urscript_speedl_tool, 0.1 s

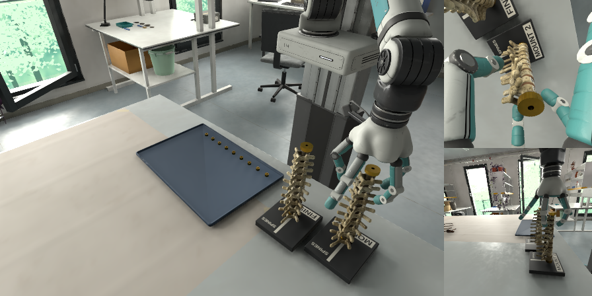R 283 408 434, 0 100 0, 80 1 -60, 69, tips 0 -42 147, 112 -36 130, 25 35 146, -25 34 147, -106 -34 136. Base. Camera 626, -1 59 81, 100 2 0

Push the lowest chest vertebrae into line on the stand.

speedl(in_tool([0.002, 0.000, -0.048, 0.00, 0.00, 0.00]), a=5)
rq_move(142)
set_thumb([0.000, 0.000, 0.000])
set_index([0.000, 0.000, 0.000])
set_middle([0.000, 0.000, 0.000])
set_ring([0.000, 0.000, 0.000])
set_little([0.000, 0.000, 0.000])
set_base([0.000, 0.000, 0.00])
